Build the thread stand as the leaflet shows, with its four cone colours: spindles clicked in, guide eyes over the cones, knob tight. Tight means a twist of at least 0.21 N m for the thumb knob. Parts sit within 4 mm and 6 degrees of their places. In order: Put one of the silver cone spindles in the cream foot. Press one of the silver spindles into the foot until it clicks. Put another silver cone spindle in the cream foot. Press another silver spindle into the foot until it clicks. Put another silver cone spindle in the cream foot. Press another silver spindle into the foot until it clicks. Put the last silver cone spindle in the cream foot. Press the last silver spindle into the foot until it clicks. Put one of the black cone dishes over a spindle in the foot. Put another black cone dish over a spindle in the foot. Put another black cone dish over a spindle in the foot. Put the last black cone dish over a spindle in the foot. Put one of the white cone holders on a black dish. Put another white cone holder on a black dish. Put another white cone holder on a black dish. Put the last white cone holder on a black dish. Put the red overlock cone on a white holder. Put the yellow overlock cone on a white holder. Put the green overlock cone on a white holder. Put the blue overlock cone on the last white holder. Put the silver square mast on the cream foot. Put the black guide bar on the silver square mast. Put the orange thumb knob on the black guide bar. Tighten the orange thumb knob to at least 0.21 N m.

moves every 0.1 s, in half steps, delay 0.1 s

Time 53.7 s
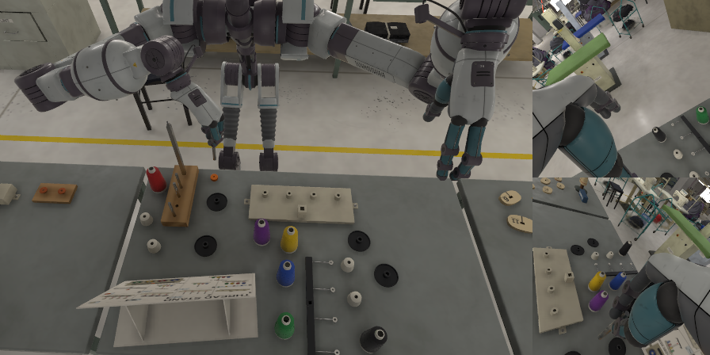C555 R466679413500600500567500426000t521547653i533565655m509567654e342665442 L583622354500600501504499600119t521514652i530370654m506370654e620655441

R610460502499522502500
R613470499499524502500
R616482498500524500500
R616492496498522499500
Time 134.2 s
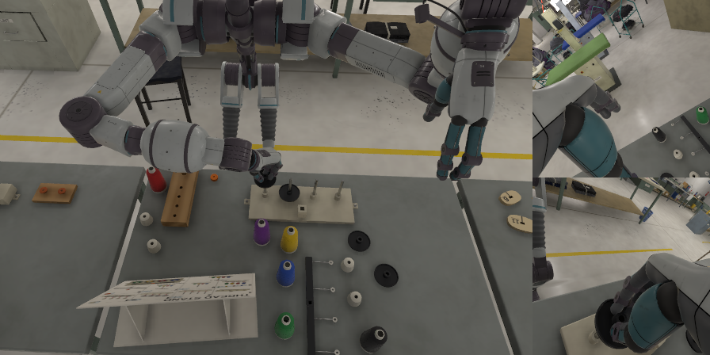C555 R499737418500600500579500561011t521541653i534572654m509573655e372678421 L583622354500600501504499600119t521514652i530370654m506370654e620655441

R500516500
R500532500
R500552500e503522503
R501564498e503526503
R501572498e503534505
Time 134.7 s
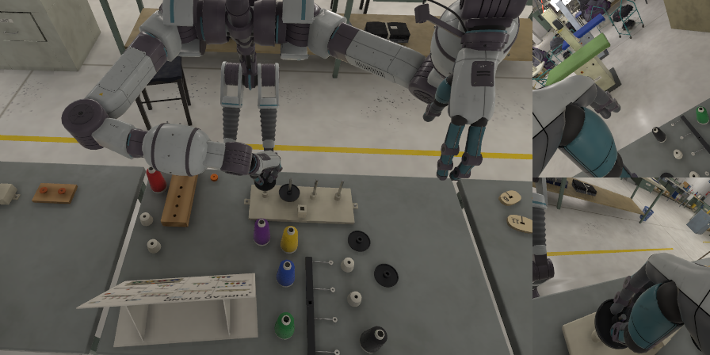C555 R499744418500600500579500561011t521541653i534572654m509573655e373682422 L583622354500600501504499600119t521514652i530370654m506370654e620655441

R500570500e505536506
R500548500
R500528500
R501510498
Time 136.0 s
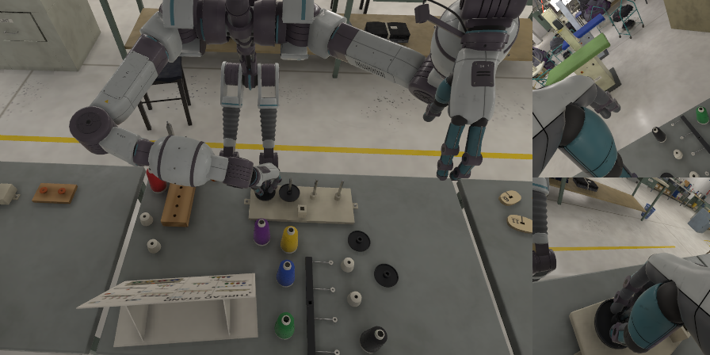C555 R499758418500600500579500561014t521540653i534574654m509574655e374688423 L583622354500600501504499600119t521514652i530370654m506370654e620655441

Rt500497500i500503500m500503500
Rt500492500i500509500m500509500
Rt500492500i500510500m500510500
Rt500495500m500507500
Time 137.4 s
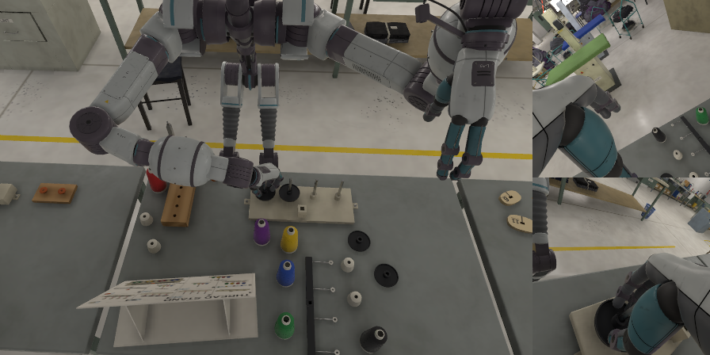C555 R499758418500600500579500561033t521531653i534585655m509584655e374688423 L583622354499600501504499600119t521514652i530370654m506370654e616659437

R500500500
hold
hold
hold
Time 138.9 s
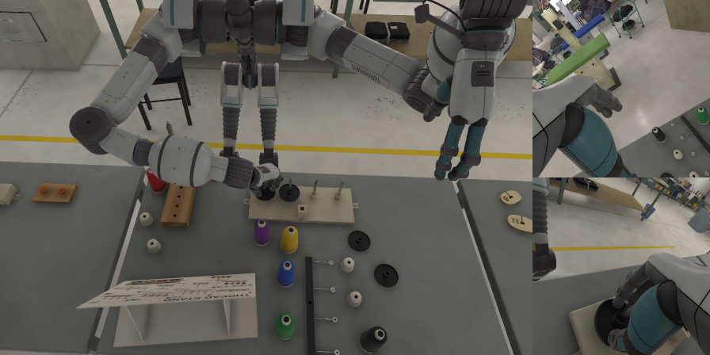C555 R499757417500600500579500561033t521531653i534585655m509584655e374688423 L583623354500600501504499600119t522513652i533373654m509370654e617659438

R500452500 L513570491500510500500t500491501i500510500m500510500e550516555
R500430500 L516594490499516502500t500490501i500510500m500510500e551534559
R502410501 L518606489499520502500t500489500i500510500m500511500e542550555
R502402501 L519612487499524502500t500489500i500510500m500511500e533558548
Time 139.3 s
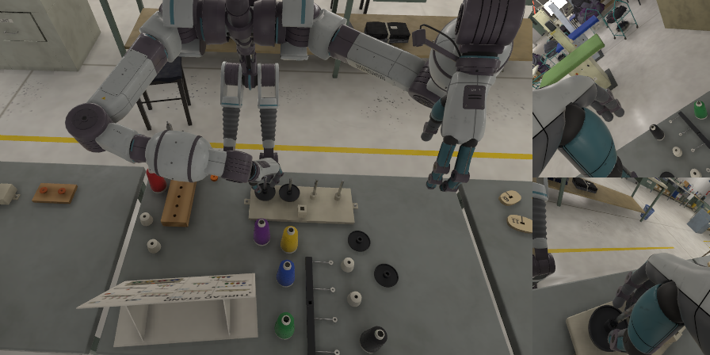C555 R499746417500600500579500561033t521531653i534585655m509584655e372681422 L585638353500600501512499599097t522502654i533387655m509383654e626666448

R501396498 L517612486499524502500t500490500i500510500m500511500e530554547
R500396500 L516614488499522502500t500490500i500511500m500511500
R501392498e504440493 L518610489499522502500t500490500i500511500m500511500
R500394500e504440495 L518610489499522502500t500490500i500511500m500511500e514552536
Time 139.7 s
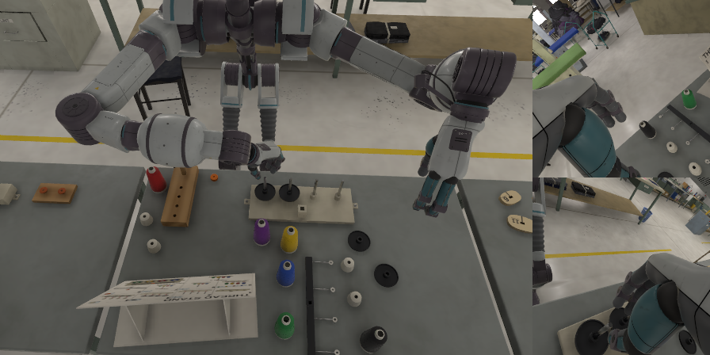C555 R499724417500600499579500561033t521531653i534585655m509584655e372669420 L589661350500600501529499596070t522489654i533400655m509397654e632676458

R501392498e504442495 L519610487499522502500t500490500i500511500m500511500e508552530
R500396500e507446496 L517612486500524500500t500491500i500506500m500511500
R501396498e509444497 L517610486500524500500t500491500i500506500m500505500
R500400500e511446497 L516610488500522500500t500491500m500505500
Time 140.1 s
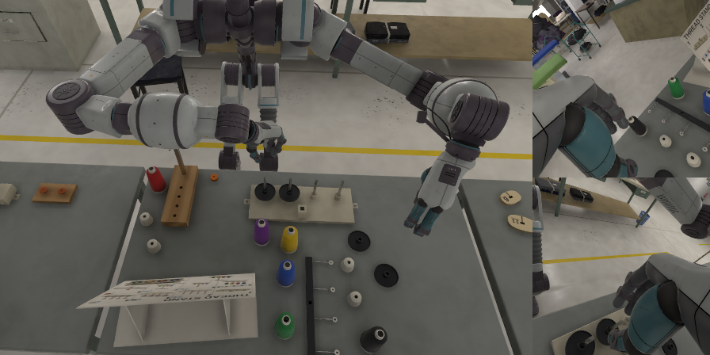C555 R499701417500600499579500561033t521531653i534585655m509584655e373657420 L592684347500600501545499589045t522477654i533412655m509411655e633686464

R500416500e509456499 L518612489500522500500t500499499i500503499m500502499
R500436500 L516610488498522499500t500490497i500507498m500508498
R500464500 L517610486500522500500t500498500i500501500m500502500
L517610486500522500500t500496500i500501500m500501500
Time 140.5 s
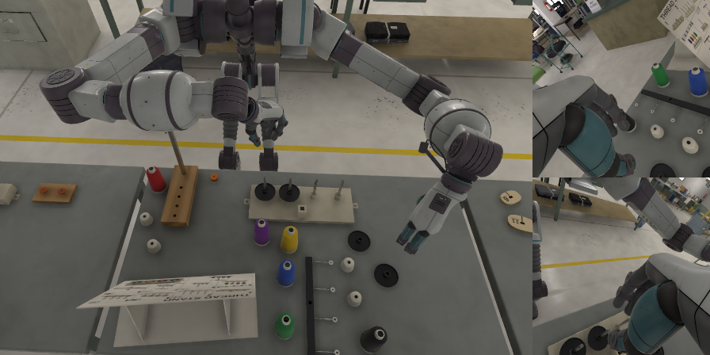C555 R499685418500600500579500561033t521531653i534585655m509584655e374650420 L596707345500600500559500581030t522468652i533418654m509417653e633693467

L517610486500522500500t501486498i499506499m500505499
L516610488500522500500t500501501i500498501m500499501
R501500498 L516608488500522500500
L514604488498522499500i501495501
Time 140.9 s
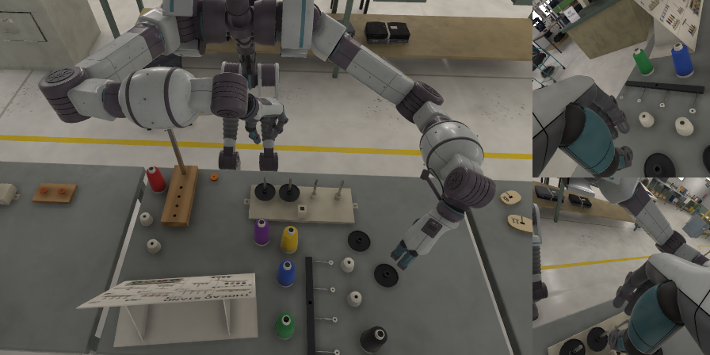C555 R499685418500600500579500561033t521531653i534585655m509584655e374650420 L599730343500600501571500570024t522463652i533419654m509418654e629702466

R500500500 L514590490498518499500
L511568493500514500500
L506538495
hold
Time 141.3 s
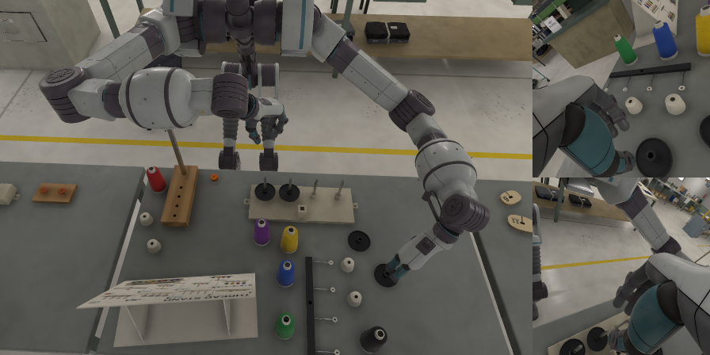C555 R499685417500600500579500561033t521531653i534585655m509584655e374650420 L602747341499600500579500561033t522469654i534416655m509416655e625707463

L500502500499500498500
hold
L501502502
L498520506
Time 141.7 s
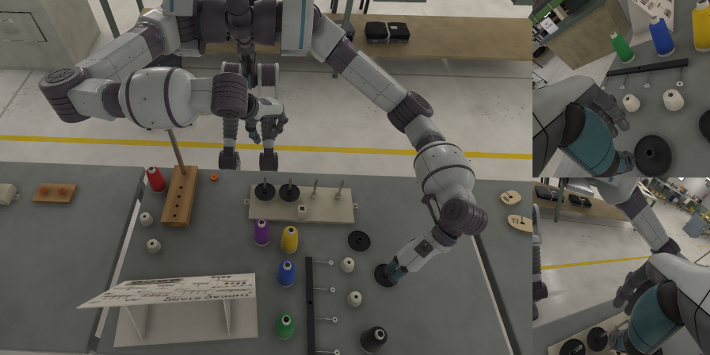C555 R499685418500600500579500561033t521531653i534585655m509584655e374650420 L602748340500600500579500561033t522469654i534416655m509416655e625707464

L494544513
L490560518e504518520
L490560518e506516523
L492554512
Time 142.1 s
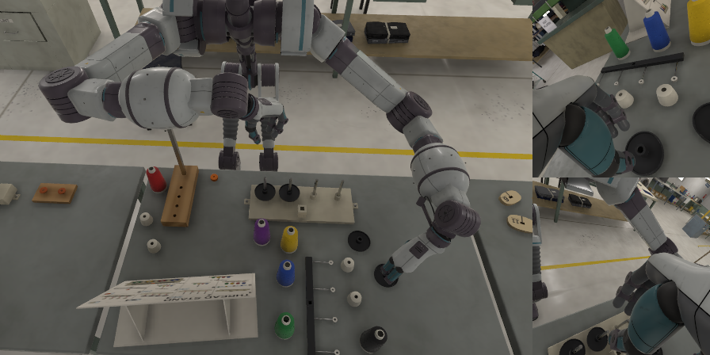C555 R499685417500600500579500561033t521531653i534585655m509584655e374650420 L601757343500600500579500561033t522469654i534416655m509416655e626710467

L496548507
L500534500
L500526500
L500514500
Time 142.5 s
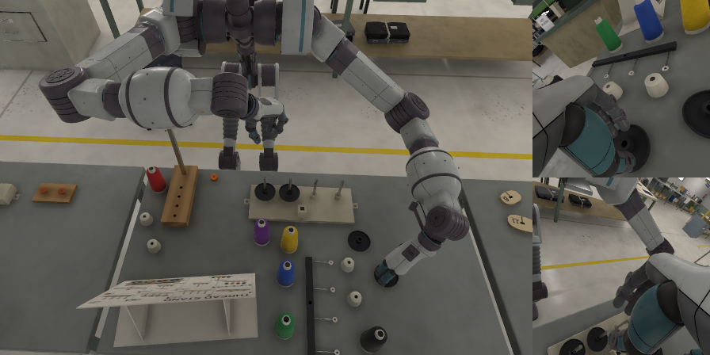C555 R499685417500600500579500561033t521531653i534585655m509584655e374650420 L600766344500600500579500561033t522469654i534416655m509416655e625713468

hold
hold
hold
hold
L500502500
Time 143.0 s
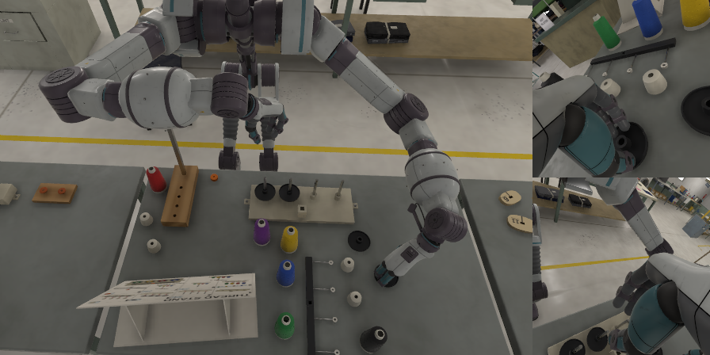C555 R499685418500600500579500561033t521531653i534585655m509584655e374650420 L600768344500600500579500561033t522469654i534416655m509416655e625714468

L500504500
L500506500
L500506500
L500508500
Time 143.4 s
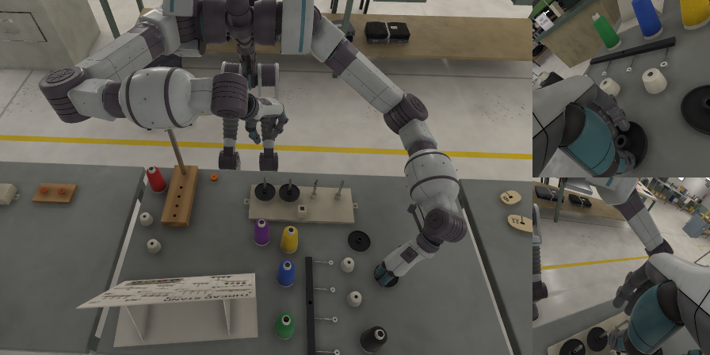C555 R499685418500600500579500561033t521531653i534585655m509584655e374650420 L600768344500600500579500561033t522469654i534416655m509416655e625714468

L500500500
hold
hold
hold
hold
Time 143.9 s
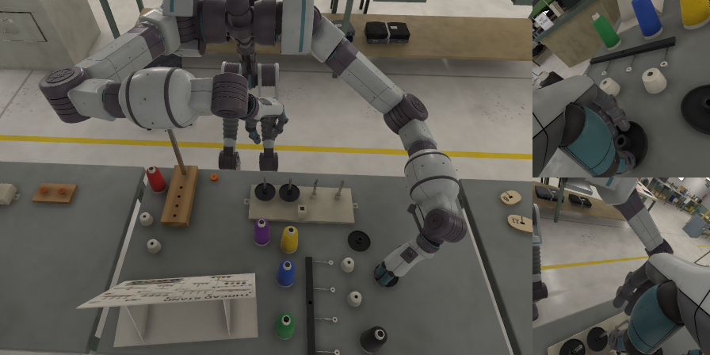C555 R499685418500600500579500561033t521531653i534585655m509584655e374650420 L600768344500600500579500561033t522469654i534416655m509416655e625714468

hold
Lt500496500i500503500m500503500
Lt500493500i500506500m500505500
Lm500505500
Lt500494500i500506500m500505500
Lt500495500i500506500m500505500
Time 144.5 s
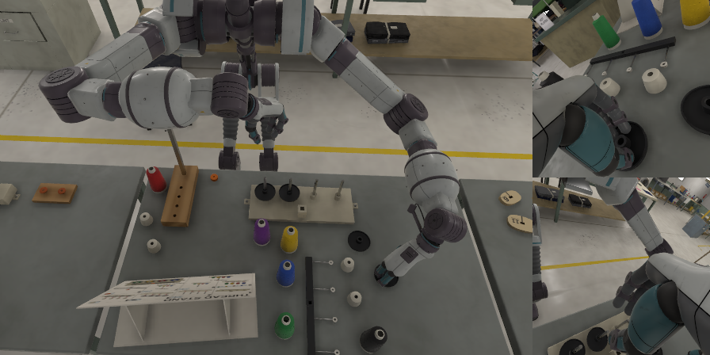C555 R499685418500600500579500561033t521531653i534585655m509584655e374650420 L600768344500600500579500561020t522462654i534422655m509421655e625714468

Lt500495500i500506500m500506500
Lt500494500i500506500m500506500
Lt500498499i499502499m500501499
Lt500494498i499502499m500502498
Lt500491496i499503498m500503497
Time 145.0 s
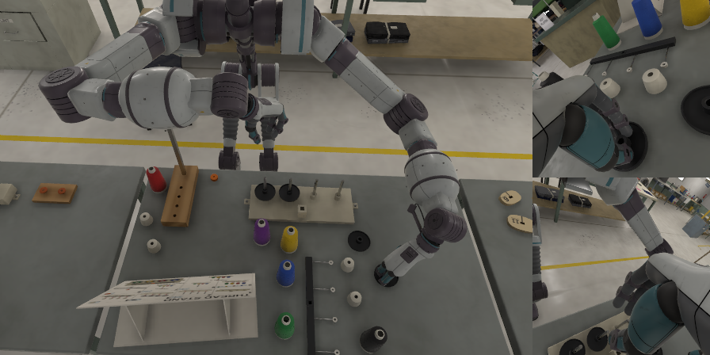C555 R499685418500600500579500561033t521531653i534585655m509584655e374650420 L600768344500600500579500561013t522459654i534427655m509425655e625714468

Lt501490497i499504499m500504498
Li499505498m500505498
hold
hold
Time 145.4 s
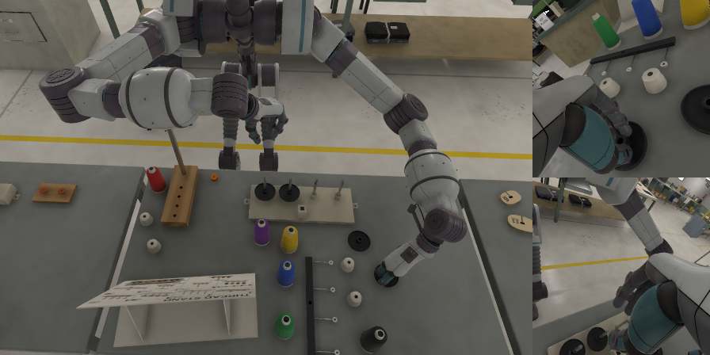C555 R499685418500600500579500561033t521531653i534585655m509584655e374650420 L600768344500600500579500561011t522458653i534427654m509425654e625714468

L498474499t500494498i500503499m500503499
L494446500
L484416499t500493498
L469406499
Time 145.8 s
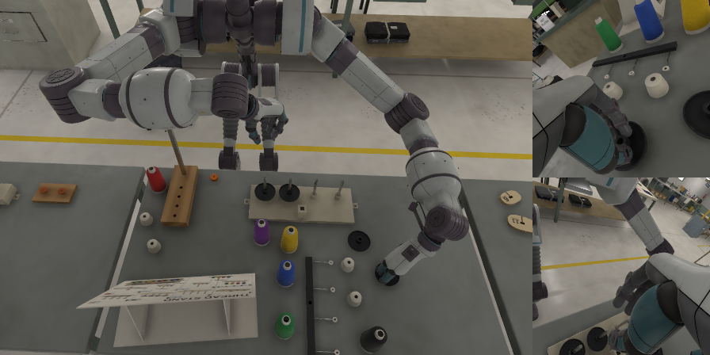C555 R499685417500600500579500561033t521531653i534585655m509584655e374650420 L599761344500600500579500561012t521458653i534427654m509425654e626711468

L451400497
L437404495
L426410496
L420414496t501492498e491478468
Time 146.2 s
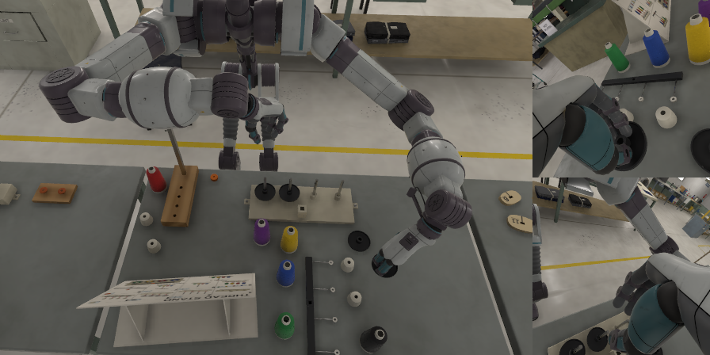C555 R499685418500600500579500561033t521531653i534585655m509584655e374650420 L588741344501600499579500561012t521458653i534427654m509425654e626706464

L413420496e488480465
L413422498t501491498i499503499m500504499
L415422505
L419418513t502491498i499504499m499505498
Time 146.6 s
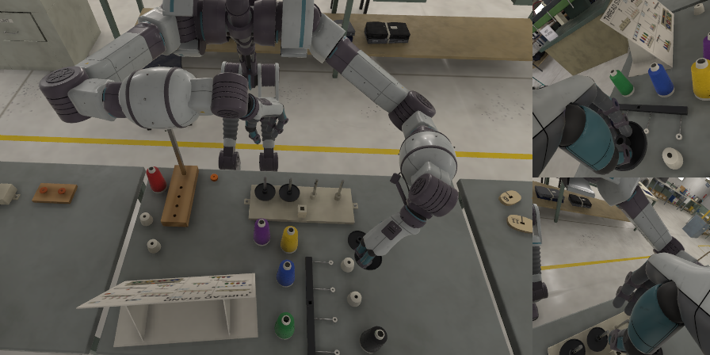C555 R499685418500600500579500561033t521531653i534585655m509584655e374650420 L570724344501600500579500561011t521458653i534427654m509425654e623703457

L426418530
L434416545
L448414559
L460416569
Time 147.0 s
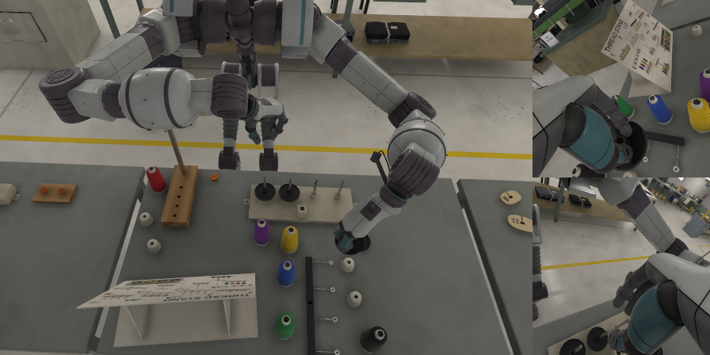C555 R499685417500600500579500561033t521531653i534585655m509584655e374650420 L556707350501600499579500561011t522457653i534427654m508425654e623699455

L473422580502502501500
L484426587
L494432594e538464539
L501436599
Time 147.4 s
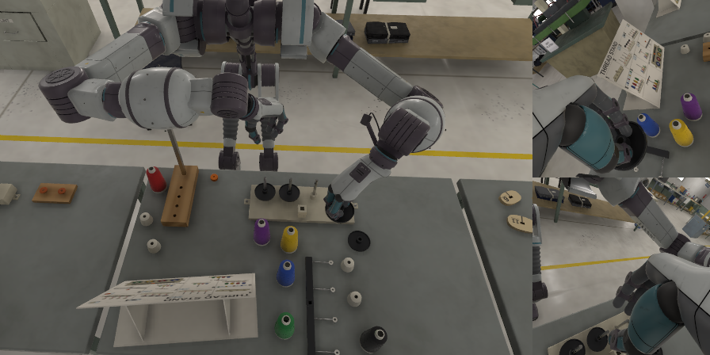C555 R499685417500600500579500561033t521531653i534585655m509584655e374650420 L550690367501600499580500561011t522457653i534427654m508425654e629693460

L509440601
L511446602
L516454605
L520464605
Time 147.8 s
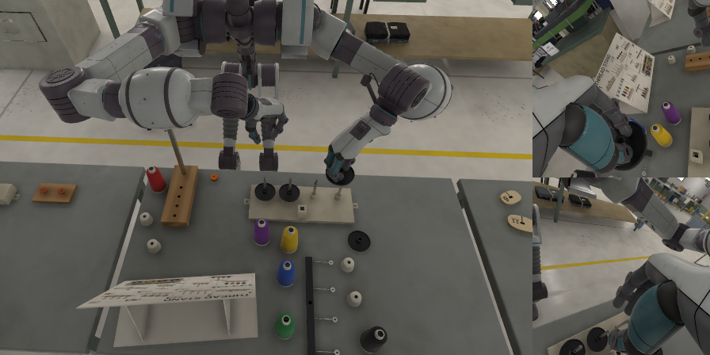C555 R499685418500600500579500561033t521531653i534585655m509584655e374650420 L552678388501600499580500561011t522457653i534427654m508425654e638685473

L527490590
L528512571
L530526557e545422625
L527536542t500493498m500503499e537392624
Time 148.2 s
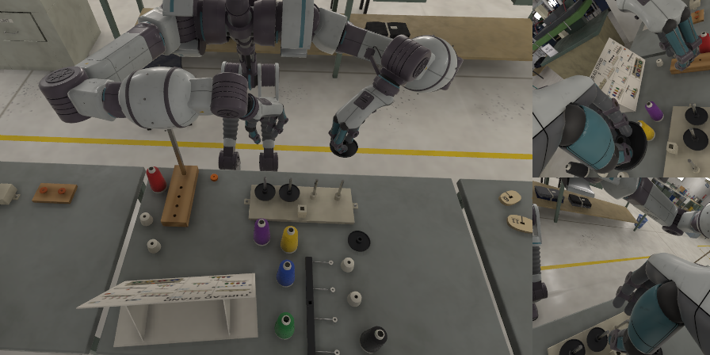C555 R499685418500600500579500561033t521531653i534585655m509584655e374651420 L557677406501600499580500560011t522457653i534427654m508425654e648673495

L523546526t500492498m500504499e523374616
L523554515e510376595
L524562511e501394578
L524584511e496418561
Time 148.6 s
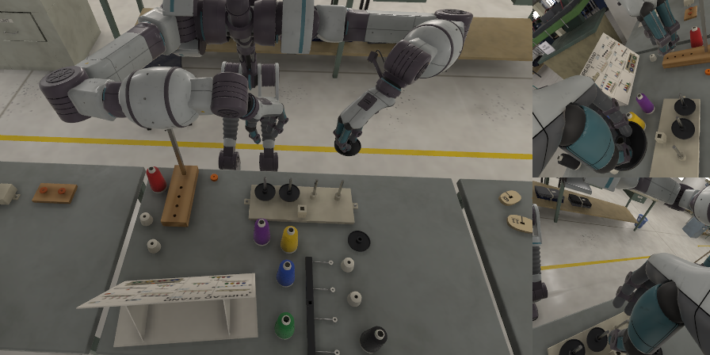C555 R499685418500600500579500561033t521531653i534585655m509584655e374651420 L562687412501600500580499560011t522457653i534427654m508425654e651650514

L524604511e494438546
L520614508e496464526
L515616507e498484508
L509616505e501504496
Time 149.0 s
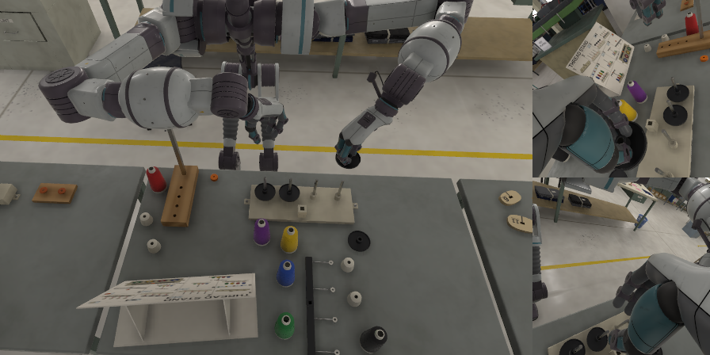C555 R499685418500600500579500561033t521531653i534585655m509584655e374650420 L566708414501600500580499560011t522457653i534427654m508425655e650642520

L506610502
L502590499
L502566501
L502534501
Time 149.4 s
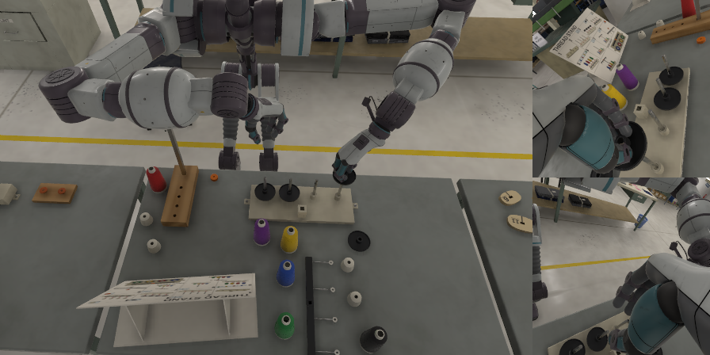C555 R499685417500600500579500561033t521531653i534585655m509584655e374650420 L567729414500600500580499560011t522457653i534427654m508425655e651646517

L499512502
hold
Lt500494498i499503499m500503498
hold
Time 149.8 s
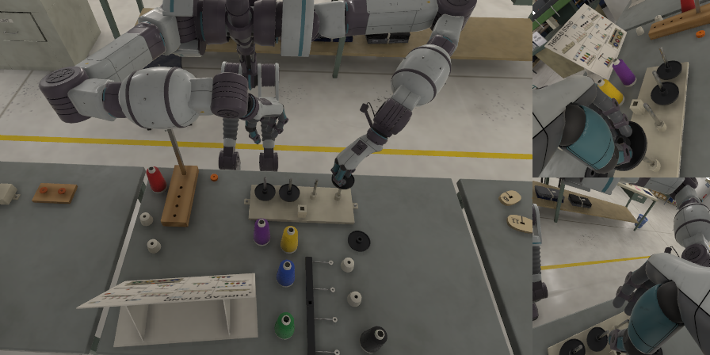C555 R499685418500600500579500561033t521531653i534585655m509584655e374650420 L567732415501600500580499560011t522457653i534427654m508425655e651646517

L501502502m500503499
L503504505
L504506507
L504506507
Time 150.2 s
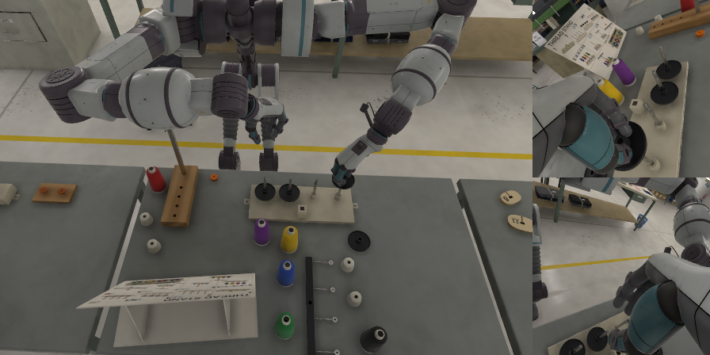C555 R499685417500600500579500561033t521531653i534585655m509584655e374650420 L567733415501600500580499560011t521458653i534427654m508425654e651645517

L504506507
L502508507
L503510505
L501510502
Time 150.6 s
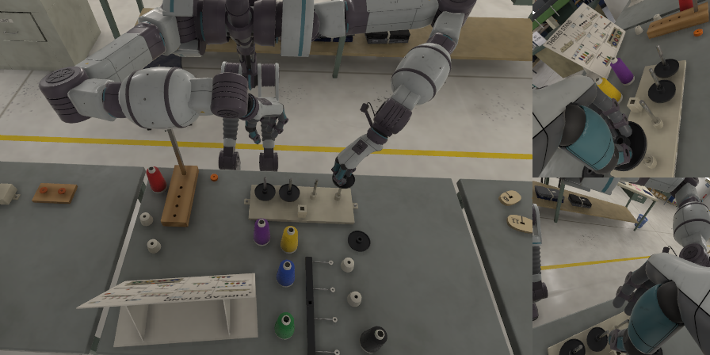C555 R499685418500600500579500561033t521531653i534585655m509584655e374650420 L568734417500600500580500560011t521458653i534427654m508425654e651644518

L500510500
L498512499
L501510498
L500508500
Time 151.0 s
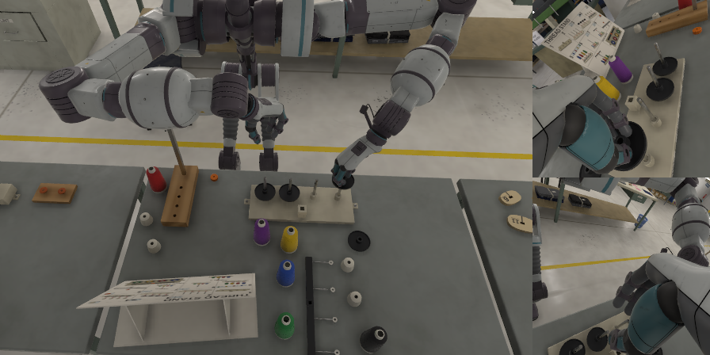C555 R499685418500600500579500561033t521531653i534585655m509584655e374650420 L568737417501600500580499560011t521458653i534427654m508425654e651645517

L500506500
hold
L500500500
hold
